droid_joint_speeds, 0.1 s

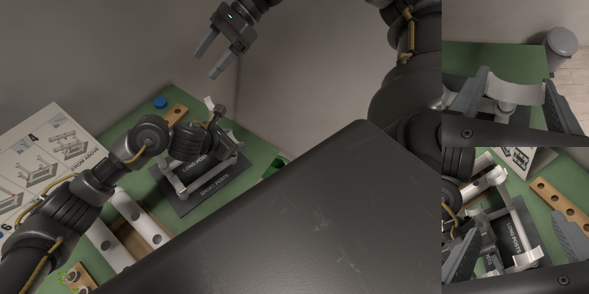R joints 96 63 -78 115 -59 31 -106, 480 -235 361, 7 73 -68, 99 -11 -1, 78. L joints 51 -8 -71 95 -56 -38 -109, 370 -261 150, 8 -75 -65, -100 -10 0, 57. Torso joints 833. Base. Head -33 59. Camera 107 -38 664, 44 -28 -85, -54 -84 0

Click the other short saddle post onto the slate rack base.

[0.00, 0.01, 0.00, 0.00, 0.00, 0.01, -0.01, 0.29, 0.00, -0.01, -0.01, -0.01, 0.00, -0.01, 0.00, 0.57, 0.000, 0.000, 0.000, 0.00, 0.00, 0.00]
